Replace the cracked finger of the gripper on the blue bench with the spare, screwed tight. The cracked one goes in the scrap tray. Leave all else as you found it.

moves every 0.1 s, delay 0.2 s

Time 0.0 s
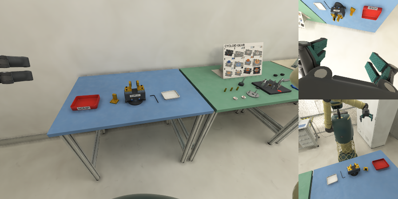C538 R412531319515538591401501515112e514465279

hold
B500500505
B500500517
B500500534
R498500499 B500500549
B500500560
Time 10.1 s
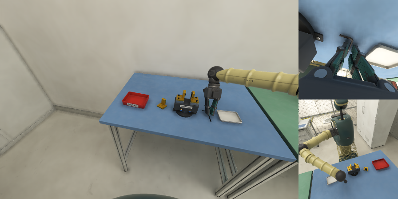C538 R589632382493587452599500486013e650552309

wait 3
R499499499500499500500
R499494499501499500500
R498483499504499501500
R497472499508499502500
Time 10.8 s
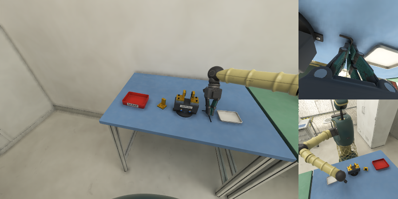C538 R588632382493588452599500487005e650552308

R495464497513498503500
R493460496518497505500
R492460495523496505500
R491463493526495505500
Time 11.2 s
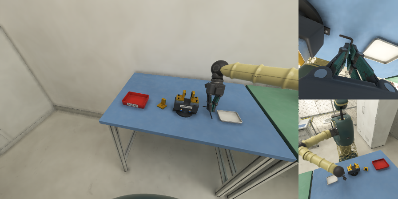C538 R587620381491594466599505489005e656547298

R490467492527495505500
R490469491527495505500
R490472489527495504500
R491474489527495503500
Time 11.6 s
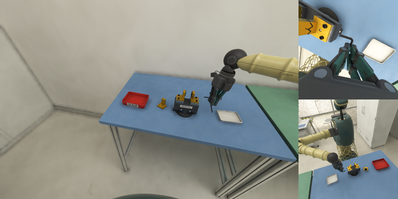C538 R583605379486599503599514501005e666546279

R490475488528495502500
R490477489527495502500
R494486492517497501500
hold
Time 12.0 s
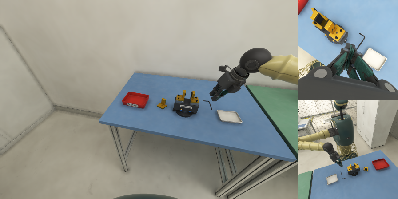C538 R579593374481589541598514514000e674552261

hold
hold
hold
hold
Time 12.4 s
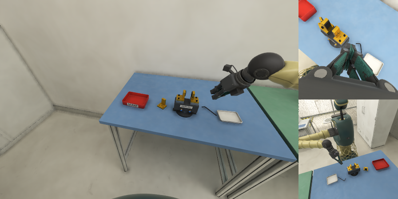C538 R578591372480585549598513517000e674553259

R500501501499500499540
R501502502498499498540
R502505504494498496540
R504509507491497494523
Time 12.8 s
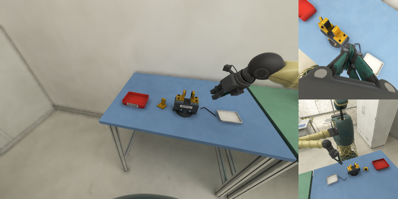C538 R578591373480585549598513517008e674552260

R506513511487496492500
R508516512484495490500
R509517514481494488500
R510519515480493488500
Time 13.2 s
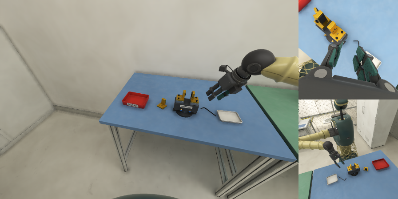C538 R581596376487593534598506521042e669547271

R510519516479493489500
R511519515479493489500
R511519515479492489500
R510519515479492490500
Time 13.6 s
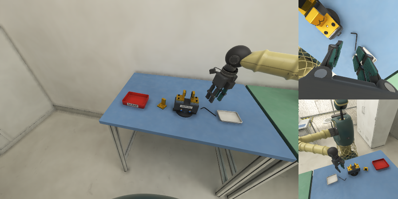C538 R586604383500600503595499531042e659541289

R509520515479494491500
R509521514481494492500
R508521511484495493500
R506520508487496495500e481511527
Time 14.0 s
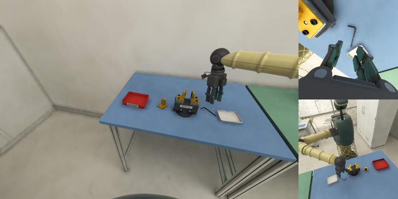C538 R590613389514595473591498541042e647540307

R504516505491497497500e489514518
R502513503495498498500e494512511
R501508501e498508505
R500504501500500499500e500505502
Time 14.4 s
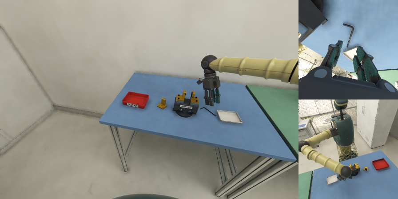C538 R593621392521588458588501547042e641545316

Re500502501
hold
hold
R498509499500499500480
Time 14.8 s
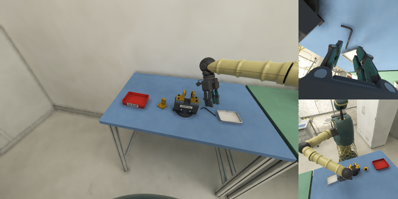C538 R593623393523588457588500547042e641546316

R496518498
R496521499
R497517499
R498514499500499500500
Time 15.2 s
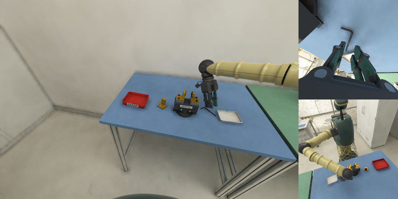C538 R592628392523587457588500548022e640548318

R499510500
hold
R500504500
hold
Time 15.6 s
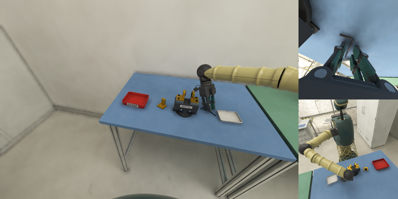C538 R592632392523587458588500548022e640550319

hold
R500504500500500500490
R500504500500500500490
R500504500500500500491
R500504500500500500493
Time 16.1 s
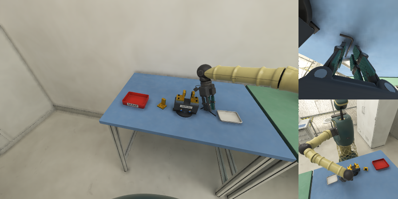C538 R592632392523588458588500548014e640550319

R500504500500500499494
hold
R500503500499500500500
hold
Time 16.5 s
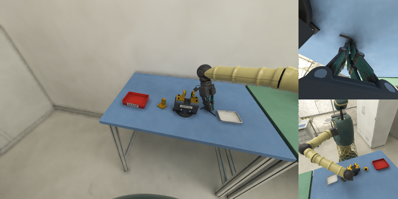C538 R592632392524588458588499548005e640550319

hold
hold
R500498499
R500492499
R500481500
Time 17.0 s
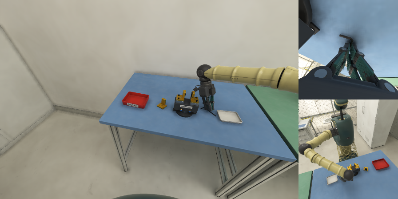C538 R592632392523587458588500548005e640550319

R499474500
R499482500
R500494500
hold
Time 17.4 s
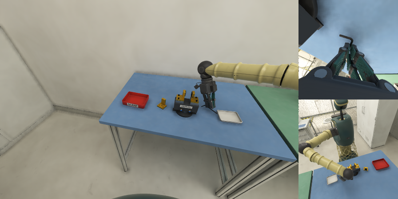C538 R592625392523588458588500548005e640546317

hold
R499495499501500500500
R498489499502500500500
R497480498505501501500
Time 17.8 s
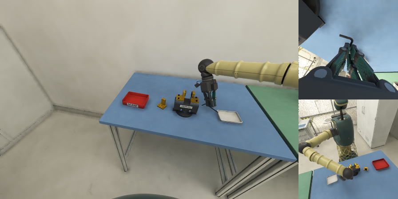C538 R592624392523587457588500548005e640546317

R495472497509501503500
R493464495515501505500
R490462492520502507500
R489464490524503508500
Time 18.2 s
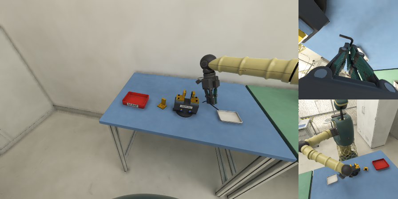C538 R590615391520592467588498547005e645541309

R489467489527503510500e534502452
R489471487528503511500e535510450
R490474485528503511500
R489477485528503512500
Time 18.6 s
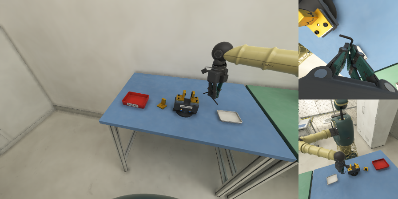C538 R586600387508600502590492542005e659540290

R489479484527503512500
R489481484527503512500
R489484485528503513500
R488488486527502513500
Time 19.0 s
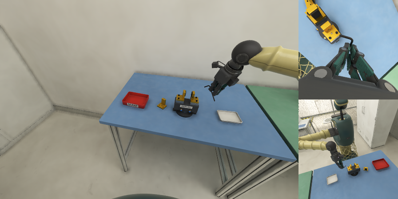C538 R581590380493590542594491534005e671548268

R486491488526501512500
R483497493523501511500
R481503497519501510500
R480509503514500507500
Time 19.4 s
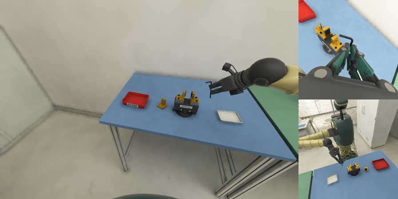C538 R575585375481565574596496528005e677559253

R482513507509500504500
R485514508504500502500
R490513506
R494509504e499503508
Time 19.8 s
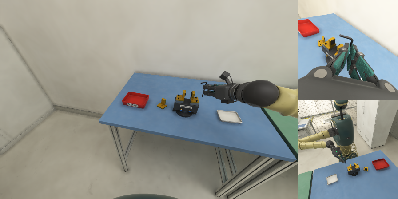C538 R568589376477549584596499527005e677562256

R496505502e501504504
hold
R499500500
hold
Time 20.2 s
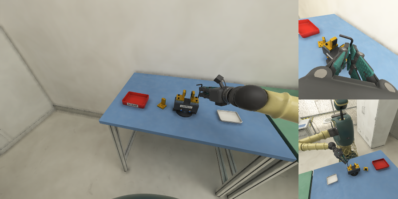C538 R565592378476549584596500527005e676563259

hold
R498504499500502500500
R497508498500504500500
R497508498
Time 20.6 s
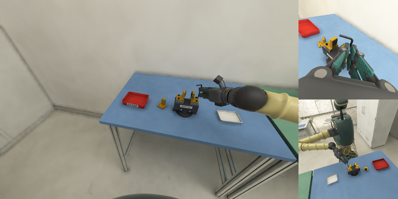C538 R565593378477549584597500526005e676563259

R499506499
R501505500500497500500
R501504500500494500500
R500502500500495500500
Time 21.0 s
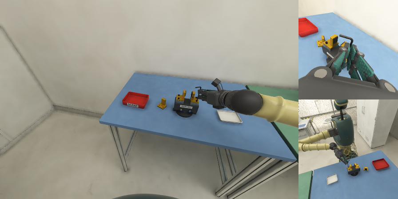C538 R565596377478549585597500525005e676564260

R500501500
hold
hold
hold
hold
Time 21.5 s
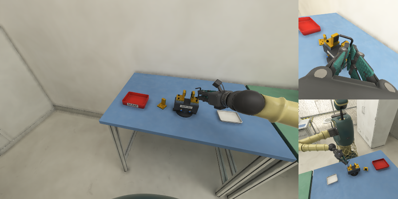C538 R565597377474549584596500530005e677564258

hold
R499500500500500500526
hold
hold
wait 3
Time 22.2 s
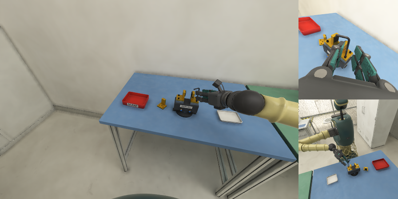C538 R565597377474549584596500530032e677564258

R500498497
R502495493
R504491486
R505487481
R507480478500500501500
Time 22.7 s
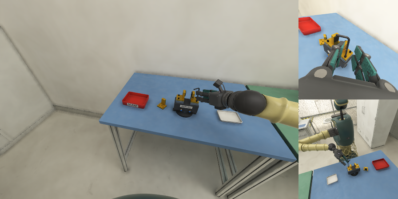C538 R566595375474549584596500530032e677565254

R507475477498501502500
R506471481495505507500
R505469487492509513500
R504473494487515521500
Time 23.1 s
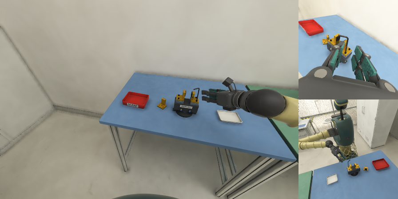C538 R569586366474549583596503528032e679565245

R503479499482522528500
R502487503479528532500e496486518
R501494506478532534500
R501498506478535535500
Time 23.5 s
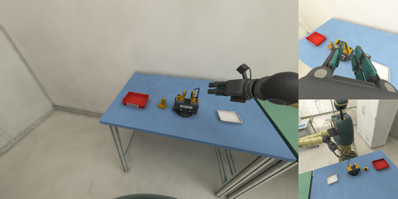C538 R571576364477558578592539498032e678560248

R500499505479537534500
R498501504480538531500
R498501504480538529500
R497502504481540528500e492487522
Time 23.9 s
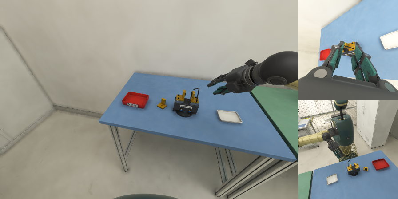C538 R571575366482572568546567441032e675554256

R495502503482541526500e491488524
R493502503484543524500
R492501503484544522500
R491501503485545520500
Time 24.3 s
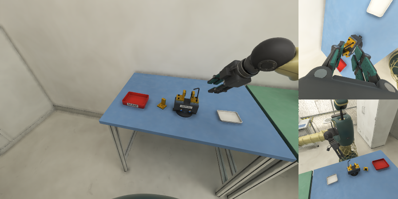C538 R570576367488583555475551417032e671548266

R491501504486546519500
R490501505487547517500
R489500506487548515500e482483528
R488500508488549513500
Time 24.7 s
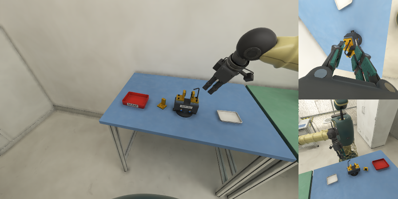C538 R567577369495591541416518449032e665539276

R488501510489549512500
R488500510490550510500
R488501511491550507500
R489502512492550505500e475483526
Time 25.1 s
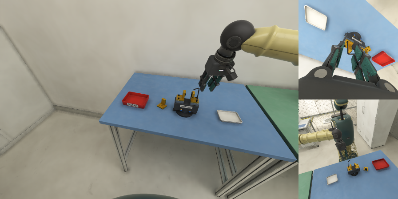C538 R562577373501597526402496518032e656531288

R490504513493549503500e476486525
R492506512494544501500
R494507510496535500500
R496506508498525500500
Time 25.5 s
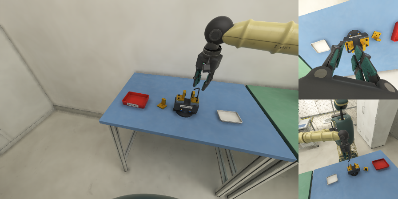C538 R558579378508599510440497580032e646524298

R498504505499515499500
R500503502500507499500
hold
R499499500500500500500
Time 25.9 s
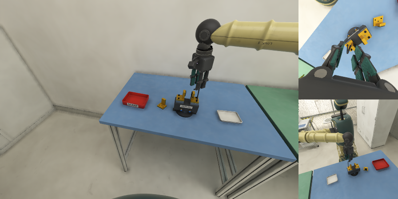C538 R557581381511599503469500595032e642521301

R499499500
hold
hold
R502510501
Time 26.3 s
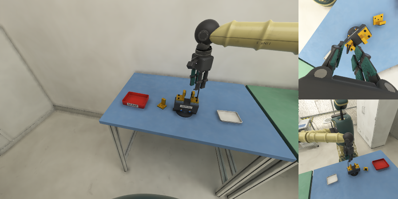C538 R557581381511599503470500595032e642521301

R503520502500501500500
R503522502e505512503
R502517501
R501509500
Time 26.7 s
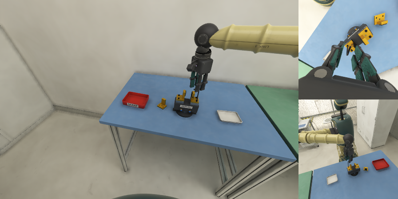C538 R557587382511599503471500596032e643524302

hold
hold
R499500499500500500468
hold
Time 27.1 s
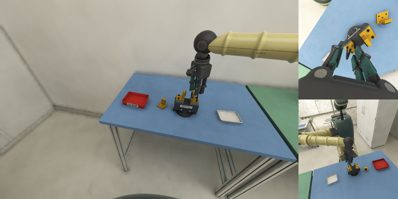C538 R558590382511599503471500596032e643526303

hold
R500499500
hold
hold
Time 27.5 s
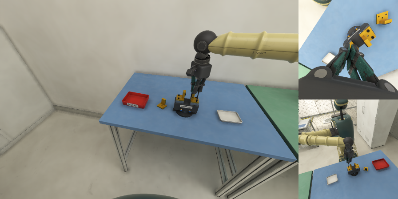C538 R558590382511599503471500596004e644526302

R504499501498500506500
R508499502497500511500
R507499502498500509500
R503500501499500503500
R499500500
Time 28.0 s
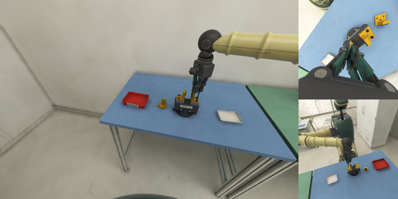C538 R560590382501600501471499596004e648530300

hold
R499500499500499500500
R500501499500492500500
R500502498500484500500
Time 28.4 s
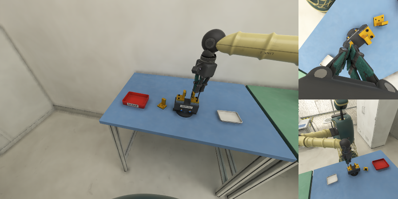C538 R560590382500600500471500596004e648530300

R500502497499480500500
R501502497499478500500
R502502497499474500500
R503502496499468500500e506512500
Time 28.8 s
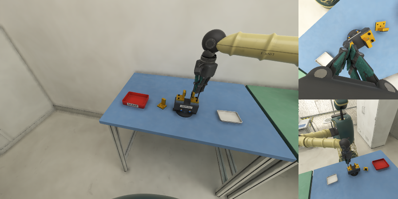C538 R561590382500600501449500586004e649531299

R504502496499459500500e507514500
R505502496499452500500e507514499
R506502497499449500500e506513499
R507502499499449500500e506513499
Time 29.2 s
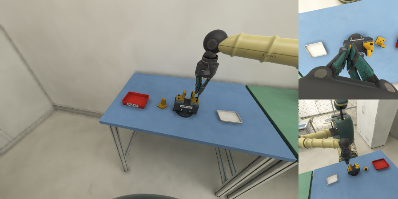C538 R562590380500600501412500548004e651536299

R507502500499449500500e505512500
R506502501500449499500e503510501
R506502502500449499500e502510502
R505502504499449499500e502511503
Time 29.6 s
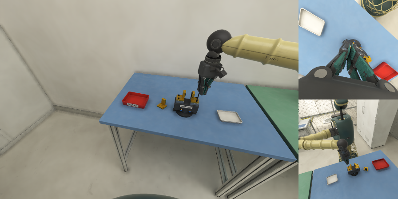C538 R565590380499600501403500475004e654541298

R505502505499449499500e502511503
R504502505500449500500
R503502506500449500500
R501501506500450499500
